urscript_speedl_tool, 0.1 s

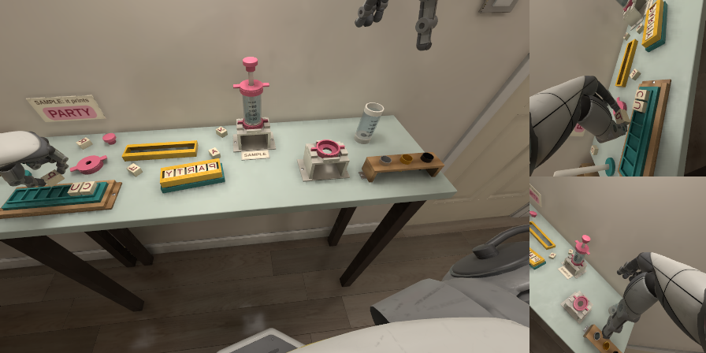R 193 111 406, 0 100 0, -35 0 94, 104, tips 9 -10 133, 25 112 135, 7 113 135, -11 113 131. L -464 370 332, -29 93 25, -54 6 -84, 13, tips 15 -31 133, 17 -71 135, 7 -49 68, -11 -46 60. Base. Camera 448, 0 75 67, 100 0 0

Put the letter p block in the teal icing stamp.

speedl(in_tool([0.000, 0.000, 0.000, 0.00, 0.00, 0.00]), a=5) # right
rq_move(0) # right
set_thumb([0.000, 0.000, 0.000]) # right
set_index([0.000, 0.000, 0.000]) # right
set_middle([0.000, 0.000, 0.000]) # right
set_ring([0.000, 0.000, 0.000]) # right
speedl(in_tool([0.001, 0.005, 0.001, -0.25, 0.10, -0.59]), a=5) # left
rq_move(255) # left
set_thumb([0.000, 0.000, 0.000]) # left
set_index([0.000, 0.000, 0.000]) # left
set_middle([0.000, 0.000, 0.000]) # left
set_ring([0.000, 0.000, 0.000]) # left
set_base([0.000, 0.000, 0.00])
